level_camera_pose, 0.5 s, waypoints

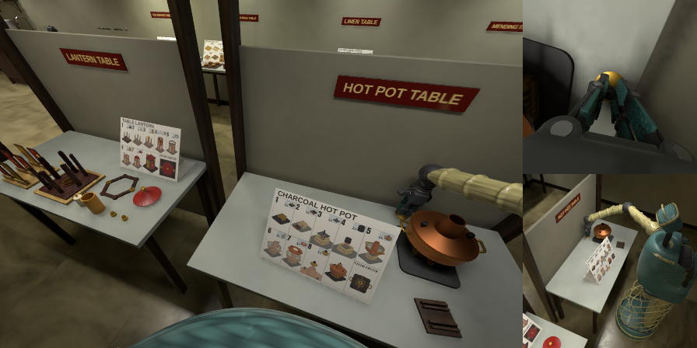R 675 768 592, 0 100 0, 34 0 94, 16. Base. Camera 811, 0 67 74, 100 0 0
R669692398500600500534500594016 B500500500

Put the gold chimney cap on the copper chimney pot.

R669673397500600500534500594000
